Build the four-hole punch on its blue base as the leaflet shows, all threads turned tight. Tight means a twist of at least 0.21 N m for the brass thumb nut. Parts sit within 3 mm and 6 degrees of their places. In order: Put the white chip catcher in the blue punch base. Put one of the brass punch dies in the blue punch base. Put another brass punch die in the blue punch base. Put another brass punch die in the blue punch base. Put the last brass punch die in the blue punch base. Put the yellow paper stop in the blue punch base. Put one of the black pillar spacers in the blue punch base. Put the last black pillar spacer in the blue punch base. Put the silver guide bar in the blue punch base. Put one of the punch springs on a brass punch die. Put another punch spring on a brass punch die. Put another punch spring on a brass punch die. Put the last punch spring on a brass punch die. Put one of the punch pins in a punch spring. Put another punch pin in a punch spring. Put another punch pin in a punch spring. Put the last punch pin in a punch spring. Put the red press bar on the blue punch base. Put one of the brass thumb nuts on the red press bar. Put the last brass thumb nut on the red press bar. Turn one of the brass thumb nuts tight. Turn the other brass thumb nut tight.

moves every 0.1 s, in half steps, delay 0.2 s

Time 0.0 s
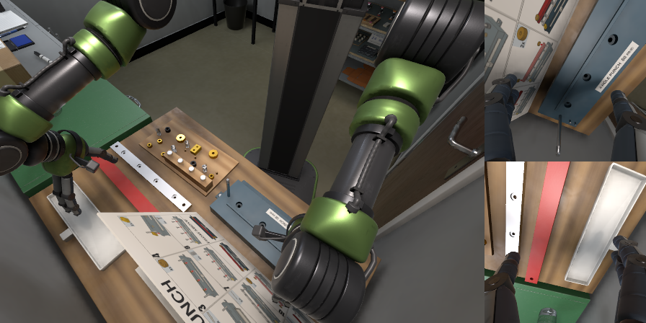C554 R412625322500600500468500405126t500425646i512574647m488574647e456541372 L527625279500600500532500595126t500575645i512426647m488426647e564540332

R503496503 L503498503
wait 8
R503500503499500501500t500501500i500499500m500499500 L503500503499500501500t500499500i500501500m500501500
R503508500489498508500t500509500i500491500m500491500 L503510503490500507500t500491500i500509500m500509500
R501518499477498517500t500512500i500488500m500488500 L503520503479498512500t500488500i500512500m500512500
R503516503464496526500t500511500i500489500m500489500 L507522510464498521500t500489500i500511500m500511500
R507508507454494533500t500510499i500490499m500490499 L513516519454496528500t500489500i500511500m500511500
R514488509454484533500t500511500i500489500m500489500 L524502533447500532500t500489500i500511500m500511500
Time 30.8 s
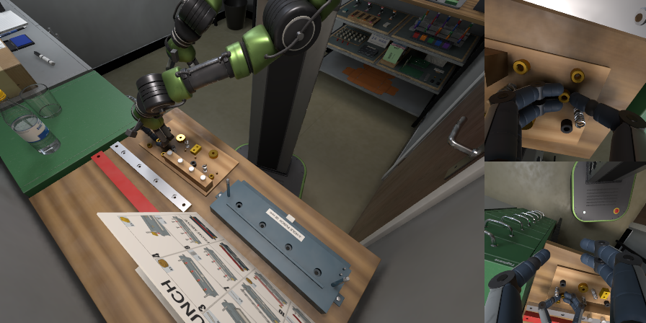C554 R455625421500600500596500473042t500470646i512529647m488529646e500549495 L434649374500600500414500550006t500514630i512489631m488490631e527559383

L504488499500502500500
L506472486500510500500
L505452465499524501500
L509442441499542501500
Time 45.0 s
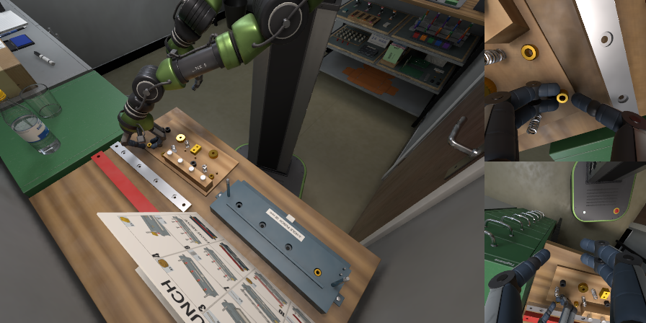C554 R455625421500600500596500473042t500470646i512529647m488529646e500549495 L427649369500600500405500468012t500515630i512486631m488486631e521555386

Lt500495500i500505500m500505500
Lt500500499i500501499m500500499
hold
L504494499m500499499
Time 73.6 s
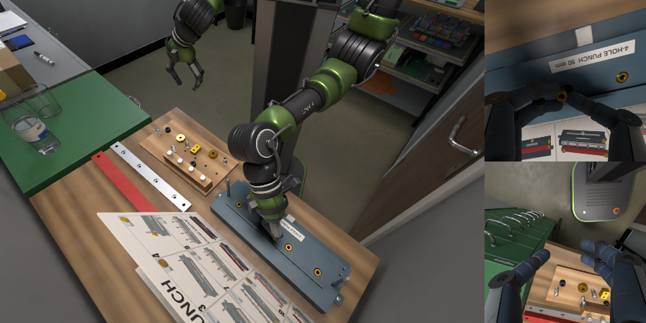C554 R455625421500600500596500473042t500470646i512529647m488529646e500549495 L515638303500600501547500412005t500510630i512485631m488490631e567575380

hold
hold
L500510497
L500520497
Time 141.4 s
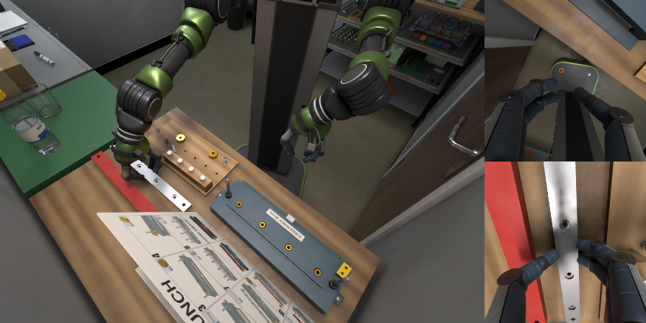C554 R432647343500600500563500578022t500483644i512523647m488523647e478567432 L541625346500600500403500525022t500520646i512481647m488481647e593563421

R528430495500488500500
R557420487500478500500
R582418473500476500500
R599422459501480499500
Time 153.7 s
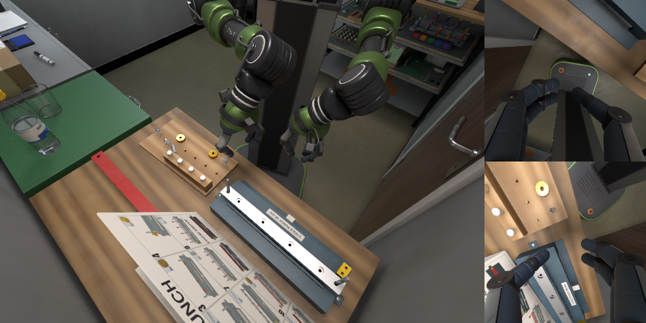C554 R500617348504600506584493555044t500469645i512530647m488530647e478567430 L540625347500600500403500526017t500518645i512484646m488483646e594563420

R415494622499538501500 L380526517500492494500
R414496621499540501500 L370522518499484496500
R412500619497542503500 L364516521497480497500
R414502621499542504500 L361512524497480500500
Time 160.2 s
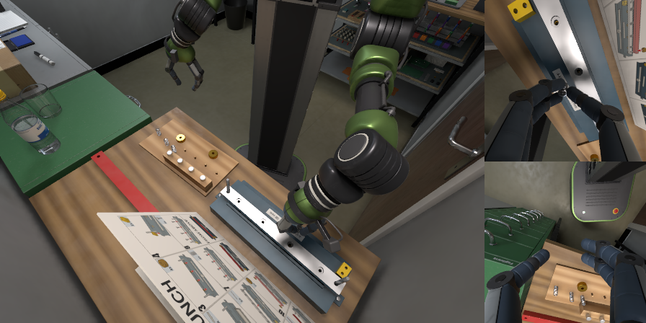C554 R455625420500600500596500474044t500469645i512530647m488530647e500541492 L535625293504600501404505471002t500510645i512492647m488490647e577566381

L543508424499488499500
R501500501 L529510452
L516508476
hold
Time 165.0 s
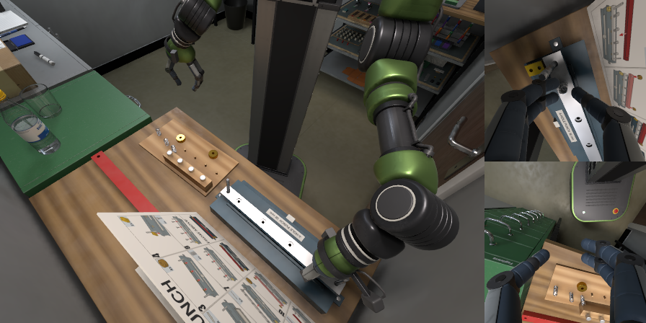C554 R455625420500600500596500474044t500469645i512530647m488530647e500541492 L544627276507600501407507463017t500518646i512483647m488483647e575562365

L422462609500506500500
L414466615500510500500
L411470615501512501500
L410474613501516501500
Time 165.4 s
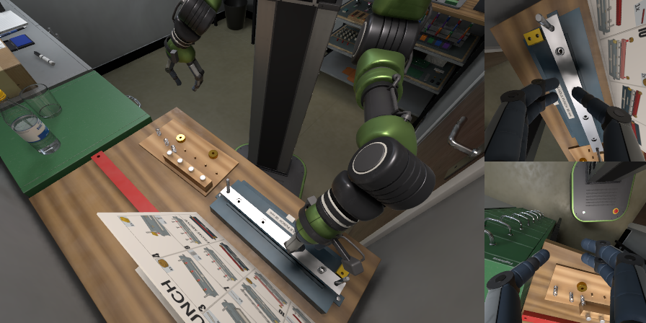C554 R455625420500600500596500474044t500469645i512530647m488530647e500541492 L535620288507600501407507464018t500518646i512483647m488483647e575565376

L407478611501520501500
L404482608501524501500
L401486608501528501500
L397490606501530501500
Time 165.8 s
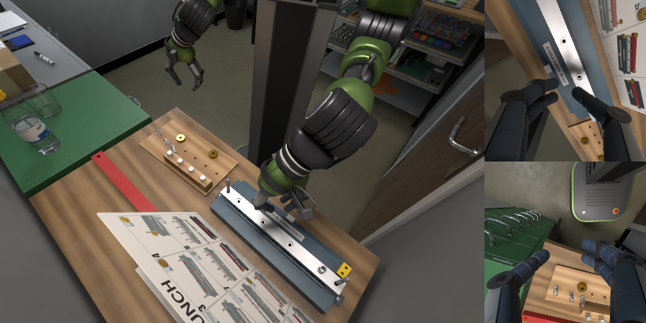C554 R455625420500600500596500474044t500469645i512530647m488530647e500541492 L522616305507600500405507470018t500518646i512483647m488483647e576566386

L394496603501532501500
L393502599501532501500
L390508596501532501500
L389512595501532501500
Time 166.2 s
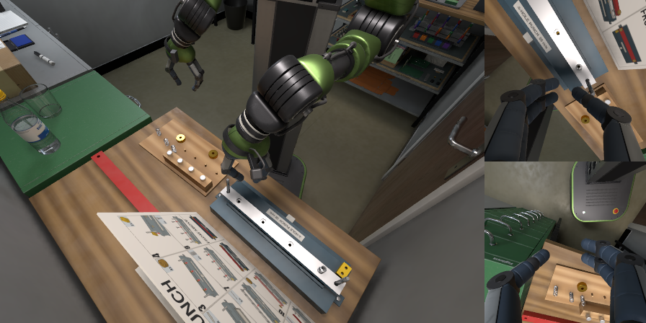C554 R455625420500600500596500474044t500469645i512530647m488530647e500541492 L505614322507600500401507485018t500518646i512483647m488483647e576566389

L387516593501530501500
L387520591503528503500
L386524589503524503500
L386528589501520501500
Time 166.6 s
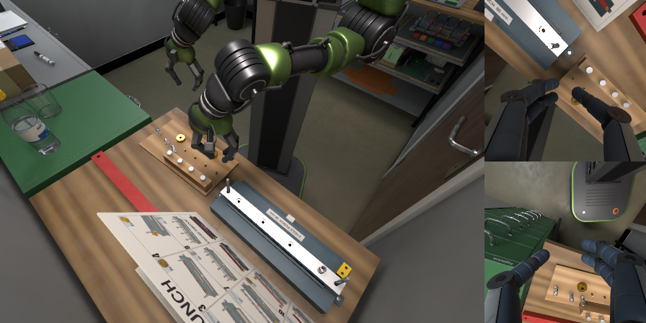C554 R455625420500600500596500474044t500469645i512530647m488530647e500541492 L485616339507600498400507505018t500518646i512483647m488483647e570566387

L389530589501514501500
L389532589500510503500
L390534591
L390534591
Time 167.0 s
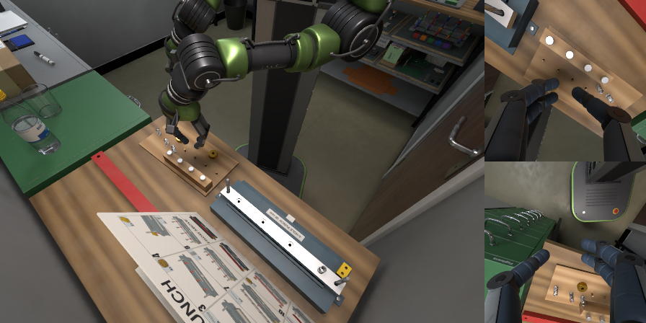C554 R455625420500600500596500474044t500469645i512530647m488530647e500541492 L466620354506600498402507517018t500518646i512483647m488483647e559563386

L393536591501496501500
L394536592501492501500
L400538589500488503500
L421538574500488503500
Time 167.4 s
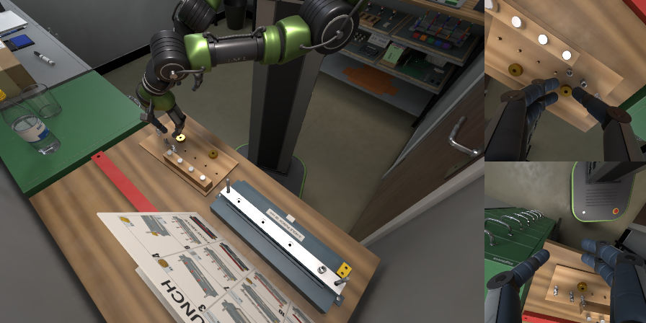C554 R455625420500600500596500474044t500469645i512530647m488530647e500541492 L448626368506600498402506519018t500518646i512483647m488483647e545559386

L444538554500490503500
L471526531
L489514514
hold
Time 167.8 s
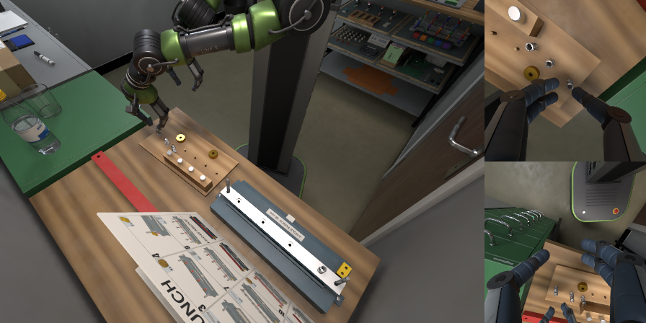C554 R454625420500600500596500474044t500469645i512530647m488530647e500541492 L433633381506600499401506513018t500518646i512483647m488483647e530551389

L500500500
hold
hold
hold
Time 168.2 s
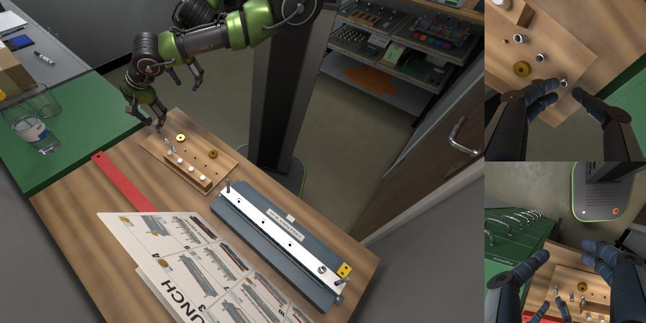C554 R455625420500600500596500474044t500469645i512530647m488530647e499541492 L432635383505600499401505512018t500518646i512483647m488483647e527549390

hold
hold
L504498499
hold
hold
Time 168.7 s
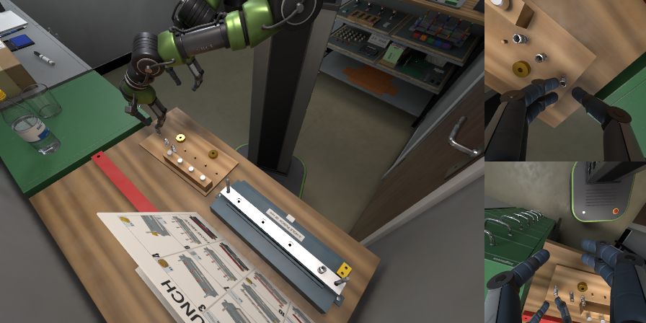C554 R455625420500600500596500474044t500469645i512530647m488530647e500541492 L431635383505600499401505512018t500518646i512483647m488483647e527549390

hold
L503514500
L503532500
L504542501
L503540500501498501500
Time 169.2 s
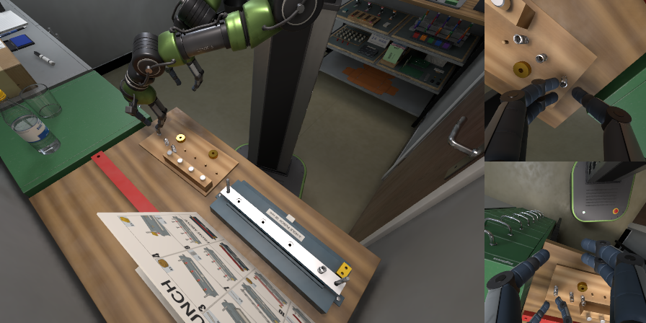C554 R455625420500600500596500474044t500469645i512530647m488530647e500541492 L432635382505600499401505512018t500518646i512483647m488483647e527549390

L503528500
hold
L503504500500500500500
hold
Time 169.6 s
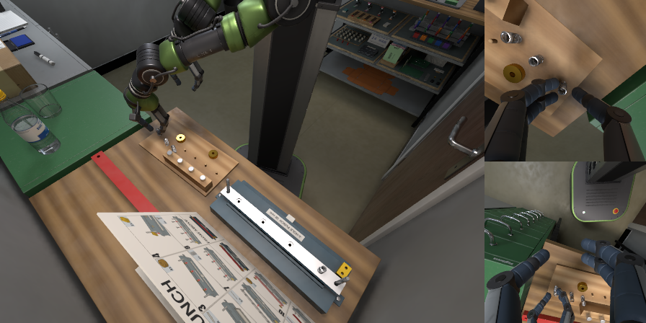C554 R454625420500600500596500474044t500469645i512530647m488530647e500541492 L432641382505600499401505511018t500518646i512483647m488483647e524546389

hold
hold
Lt500494500i500506500m500506500
hold
Lt500494500i500506500m500507500
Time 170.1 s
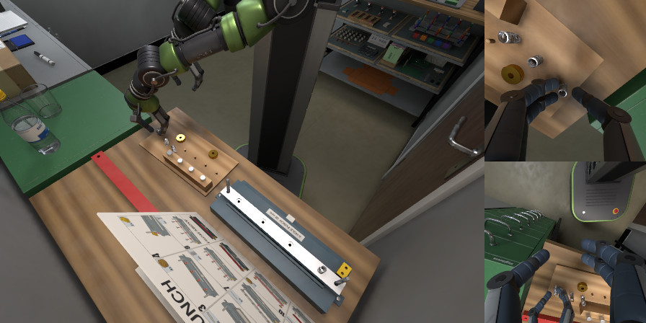C554 R455625420500600500596500474044t500469645i512530647m488530647e500541492 L432642382505600499401505511018t500518646i512483647m488483647e523546389

Lt500494499i500506499m500507499
Lt500494499i500506499m500507499
Lt500499499i500501499m500504499
Lt500498499i500502499m500501499
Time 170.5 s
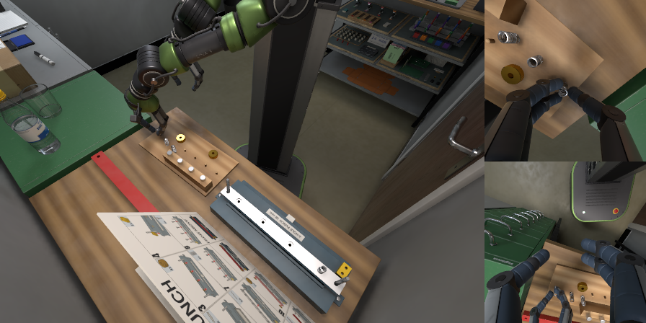C554 R455625420500600500596500474044t500469645i512530647m488530647e500541492 L432642382505600499401505511005t500512646i512489647m488490647e523546389

hold
L503494500
L504484499
L514468489500502500500
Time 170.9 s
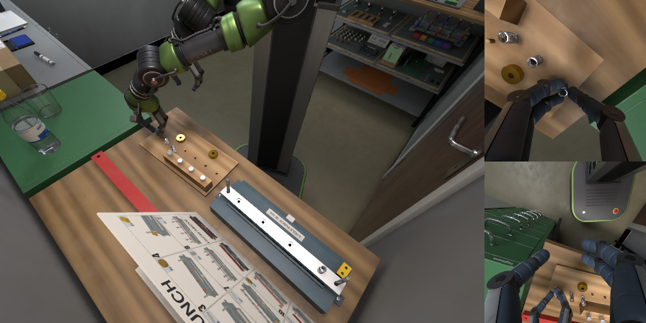C554 R455625420500600500596500474044t500469645i512530647m488530647e500541492 L432642382505600499401505511003t500511645i512490647m488492647e523546389

L533452471500506500500
L559440451500508500500
L580436436500510500500
L596438426500510500500
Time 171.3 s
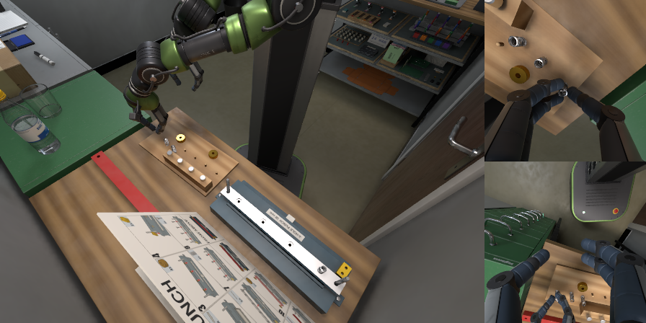C554 R454625420500600500596500474044t500469645i512530647m488530647e500541492 L433638381505600499401505512003t500511645i512490647m488491647e528550389

L604442423500510500500
L610450421500510500500
L613456421
L616464421499506499500
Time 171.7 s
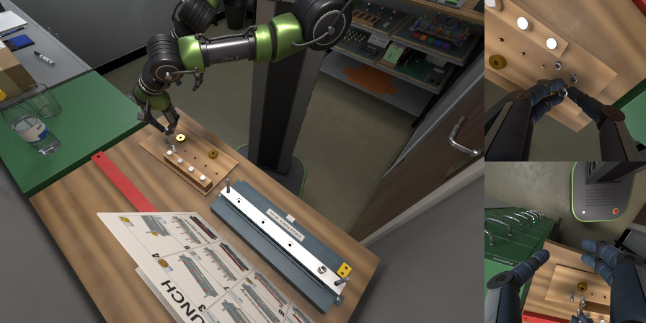C554 R455625420500600500596500474044t500469645i512530647m488530647e500541492 L447628370504600499402505518003t500511645i512490647m488491647e545559387

L617470419
L617476419
L616480418
L617486417
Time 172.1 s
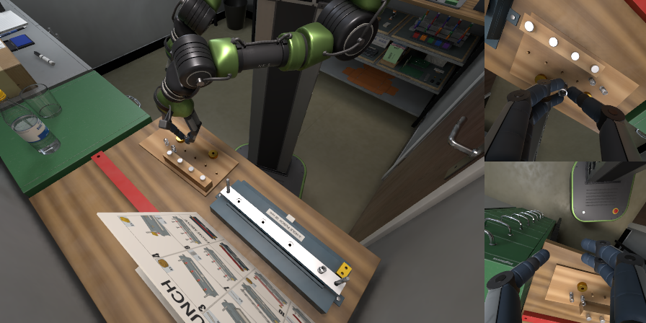C554 R455625420500600500596500474044t500469645i512530647m488530647e500541492 L465622356504600499402504521003t500511645i512490647m488491647e560564386

L616490415
L614494414501498499500
L613498412
L611502411501496499500
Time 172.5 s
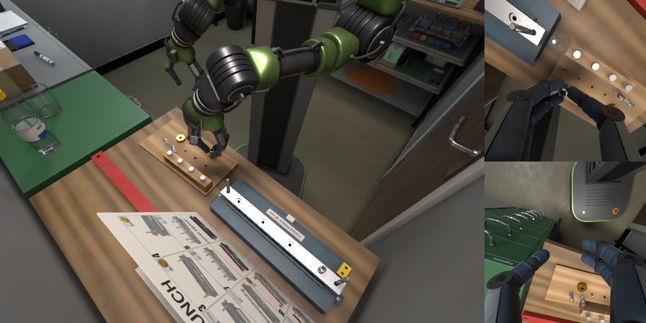C554 R455625420500600500596500474044t500469645i512530647m488530647e500541492 L484619343504600499402504522003t500511645i512490647m488491647e570566388

L609506408499494499500
L604508404499494499500
L602512401499494499500
L597514397499494499500
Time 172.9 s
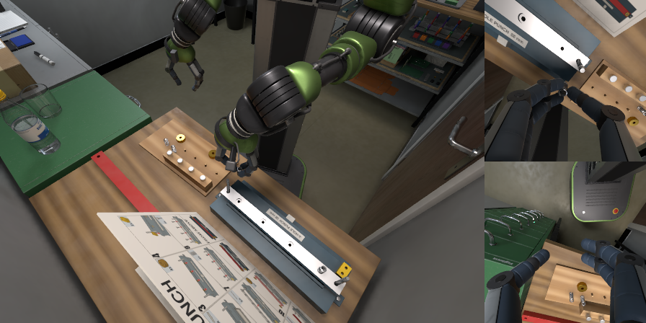C554 R455625420500600500596500474044t500469645i512530647m488530647e500541492 L502619328504600500402504520003t500511645i512490647m488491647e575566388

L592516391499494499500
L582516386499494499500
L574518381499494499500
L558520390
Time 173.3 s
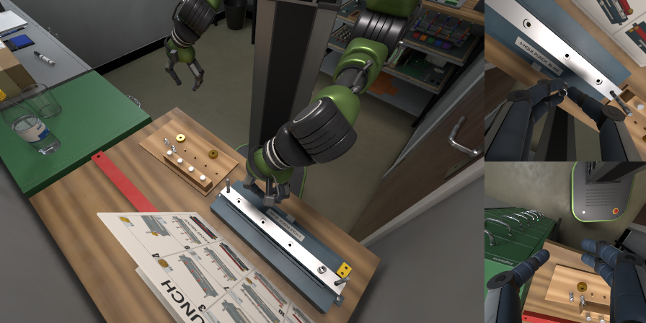C554 R455625420500600500596500474044t500469645i512530647m488530647e500541492 L518621311504600499401504516003t500511645i512490647m488491647e575566384

L541522413
L523520444
L512512472
hold
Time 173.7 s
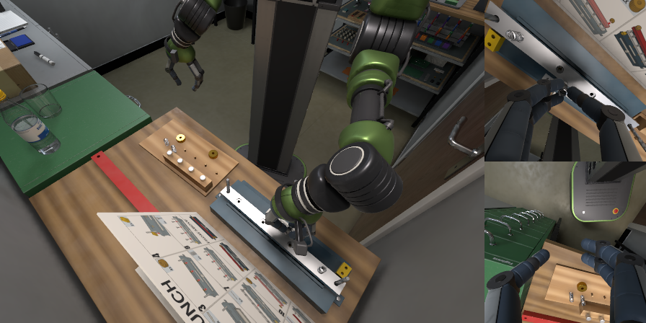C554 R455625420500600500596500474044t500469645i512530647m488530647e500541492 L528624295505600499401505514003t500511645i512490647m488491647e573563372

hold
hold
hold
hold
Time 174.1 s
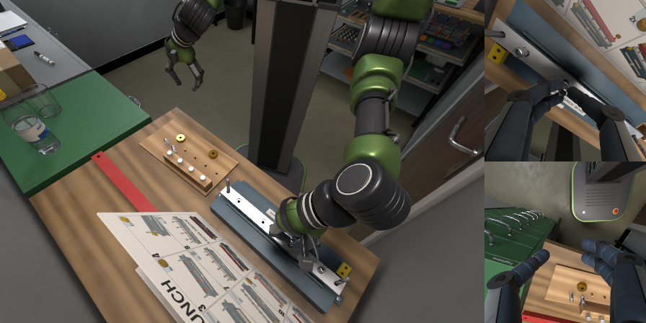C554 R455625420500600500596500474044t500469645i512530647m488530647e500541492 L530627289505600499401505514003t500511645i512490647m488491647e573562369

hold
L499498501
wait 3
L499506504494500500500
L500510506487500498500
L500512508484500498500
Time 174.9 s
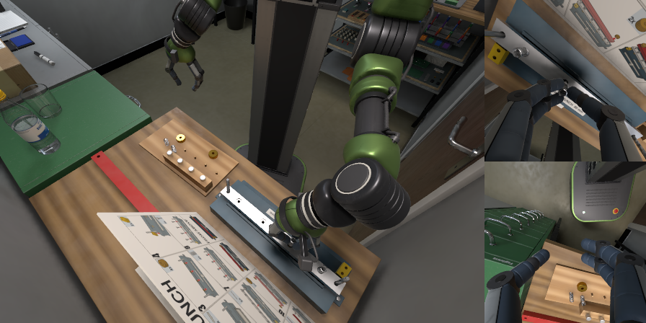C554 R455625420500600500596500474044t500469645i512530647m488530647e500541492 L529626289505600499401505514003t500511645i512490647m488491647e573562369

L501510507486500500500
L500508506
L500504503494500500500
L500504503
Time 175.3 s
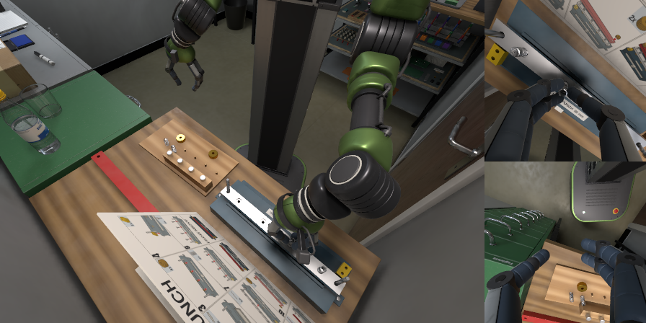C554 R455625420500600500596500474044t500469645i512530647m488530647e500541492 L529628290506599491401507513003t500511645i512490647m488491647e574564373

L501502504
L500502506
L500502506
L500502503506500500500
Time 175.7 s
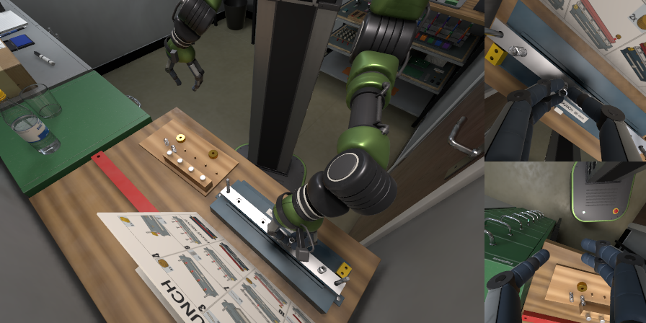C554 R455625420500600500596500474044t500469645i512530647m488530647e500541492 L529629290506599490401507513003t500511645i512490647m488491647e574564374

L501502499511500500500
L501502493517500500500
L501502493518498502500
hold
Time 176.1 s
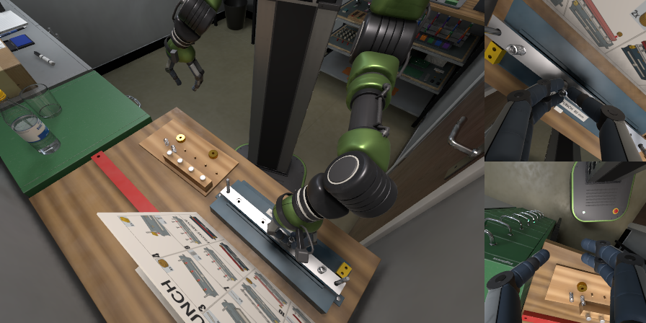C554 R455625420500600500596500474044t500469645i512530647m488530647e500541492 L529629291506600493401507513003t500510645i512490647m488491647e574564373

hold
hold
L501498501
hold
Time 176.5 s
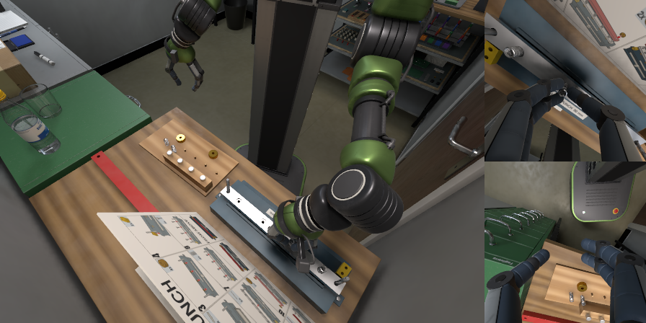C554 R455625420500600500596500474044t500469645i512530647m488530647e500541492 L529630290505600500401505513003t500510645i512490647m488491647e572562368

hold
Lt500499500m500501500
Lt500501500i500501500m500501500
Lt500502500i500498500m500498500
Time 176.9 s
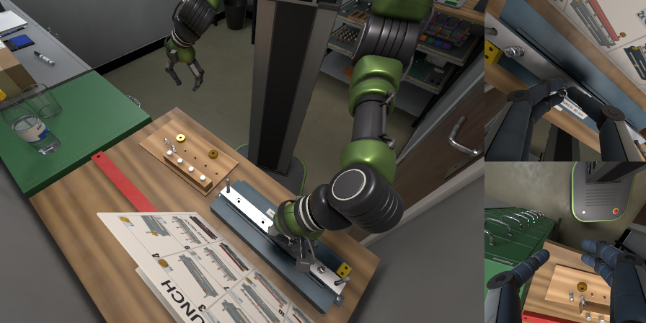C554 R455625420500600500596500474044t500469645i512530647m488530647e500541492 L529630290505600500401505513003t500510645i512490647m488491647e572562368

Lt500503500i500497500m500497500
Lt500504500i500495500m500495500
Lt500504500i500495500m500494500
hold
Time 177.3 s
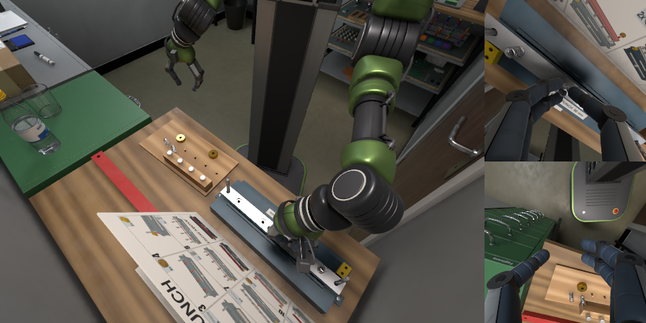C554 R455625420500600500596500474044t500469645i512530647m488530647e500541492 L529630290505600500401505513007t500513646i512488647m488489647e572562368

Lt500502500i500498500
hold
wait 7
L501478501t500501500i500499500m500499500
L497460506500502500500
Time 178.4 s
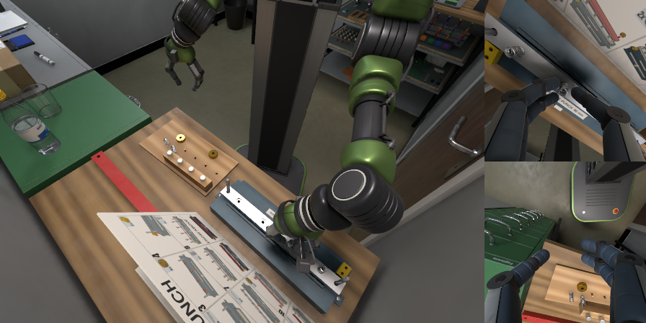C554 R455625420500600500596500474044t500469645i512530647m488530647e500541492 L529630290505600500401505513016t500517646i512484647m488484647e572562368

L477446528500504500500
L456444555500508500500
L434446578500512500500
L424450594500518500500
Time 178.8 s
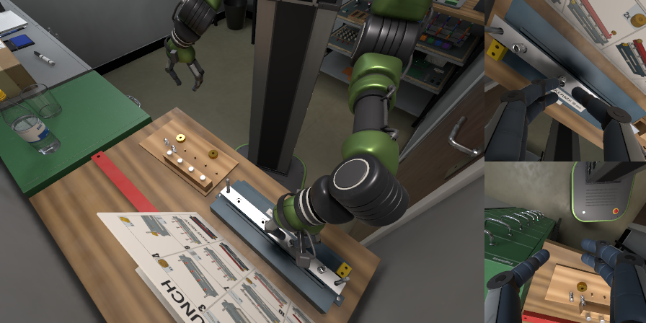C554 R455625420500600500596500474044t500469645i512530647m488530647e500541492 L527624292505600500401505514017t500518646i512483647m488483647e572563369

L418456602500524500500
L417464606500528500500
L415472605501532501500
L414480606501536501500
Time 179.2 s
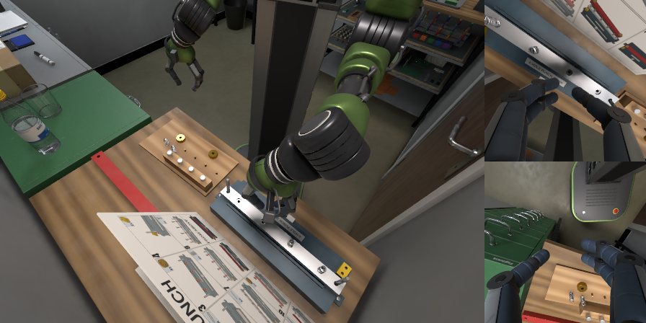C554 R455625420500600500596500474044t500469645i512530647m488530647e500541492 L515616306505600499403506524017t500518646i512483647m488483647e572564377

L412490605501538501500
L410498605500540500500
L408508604500538500500
L405516601501536501500
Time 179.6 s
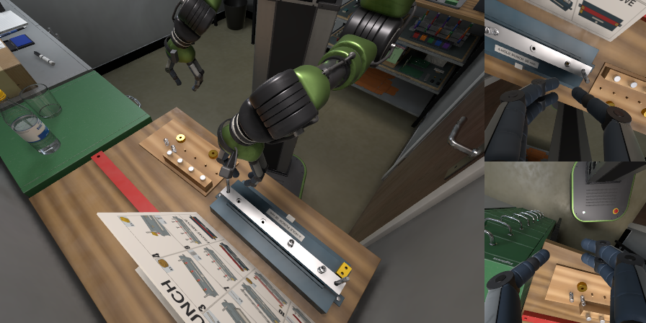C554 R455625420500600500596500474044t500469645i512530647m488530647e500541492 L501613323505600498410505543017t500518646i512483647m488483647e570565381

L403522595501532501500
L401528591501528501500
L399532588501524501500
L399536585501518501500
